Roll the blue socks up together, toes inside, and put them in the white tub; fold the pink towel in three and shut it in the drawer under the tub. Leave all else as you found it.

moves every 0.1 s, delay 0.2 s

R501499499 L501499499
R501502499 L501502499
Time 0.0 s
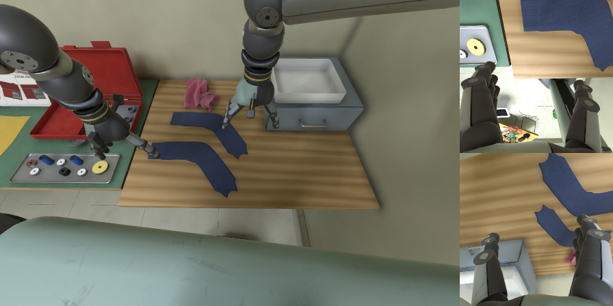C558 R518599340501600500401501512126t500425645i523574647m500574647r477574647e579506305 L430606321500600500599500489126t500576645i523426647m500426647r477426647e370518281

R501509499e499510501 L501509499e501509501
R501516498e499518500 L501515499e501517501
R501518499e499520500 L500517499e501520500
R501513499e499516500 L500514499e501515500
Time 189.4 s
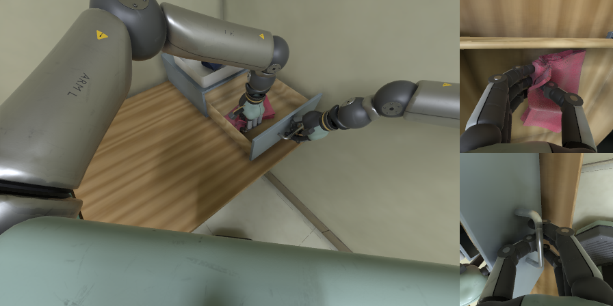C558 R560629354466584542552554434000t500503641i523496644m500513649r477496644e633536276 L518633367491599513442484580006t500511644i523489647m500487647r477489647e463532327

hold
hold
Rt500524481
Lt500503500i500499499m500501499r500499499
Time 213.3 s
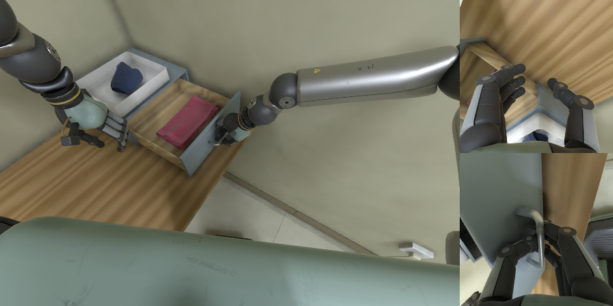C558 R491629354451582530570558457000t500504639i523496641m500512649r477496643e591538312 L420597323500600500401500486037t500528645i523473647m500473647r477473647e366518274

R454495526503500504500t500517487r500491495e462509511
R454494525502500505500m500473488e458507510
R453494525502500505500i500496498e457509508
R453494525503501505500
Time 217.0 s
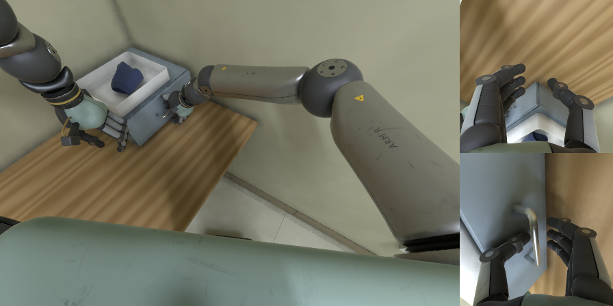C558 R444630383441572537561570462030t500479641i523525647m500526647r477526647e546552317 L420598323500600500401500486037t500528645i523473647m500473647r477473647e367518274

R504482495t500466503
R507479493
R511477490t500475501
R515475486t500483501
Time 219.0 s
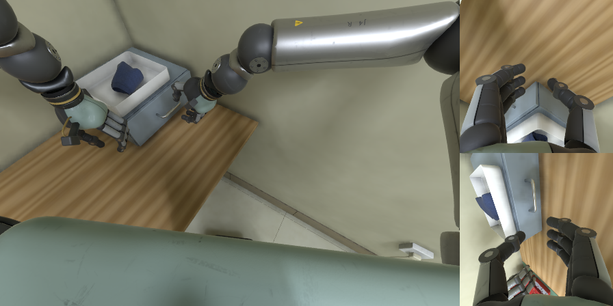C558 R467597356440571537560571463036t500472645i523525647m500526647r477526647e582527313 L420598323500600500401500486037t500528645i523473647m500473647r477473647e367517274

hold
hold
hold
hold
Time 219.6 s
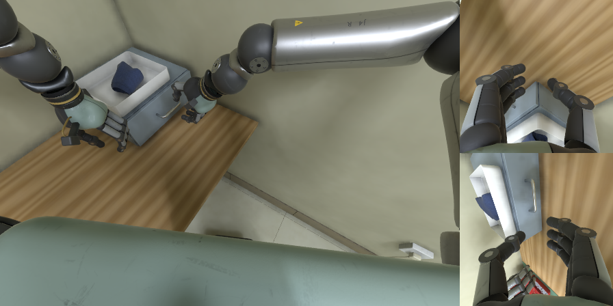C558 R467597356440571537560571463036t500472645i523525647m500526647r477526647e582527313 L420598323500600500401500486037t500528645i523473647m500473647r477473647e367517274

done
